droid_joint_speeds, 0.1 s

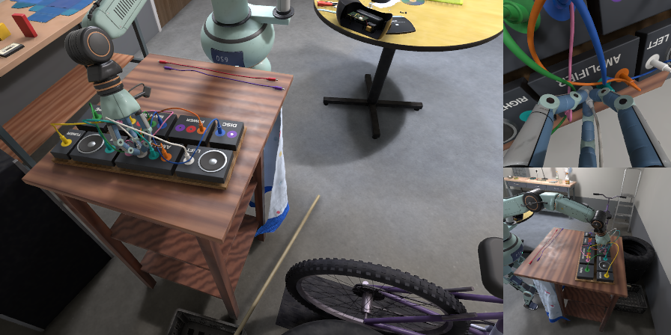R joints 5 55 42 21 62 -59, 725 8 931, 26 27 -93, 64 67 38, 5, tips 0 -8 145, 9 7 147, -10 8 147. Torso joints 245. Base. Camera 1146 456 1478, -60 -21 -77, -27 96 -5

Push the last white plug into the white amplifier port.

[0.00, 0.00, 0.00, 0.00, 0.00, 0.00, 0.93, 0.000, 0.000, 0.000, 0.000, 0.000, 0.000, 0.000, 0.000, 0.000, 0.000, 0.000, 0.000, 0.00]
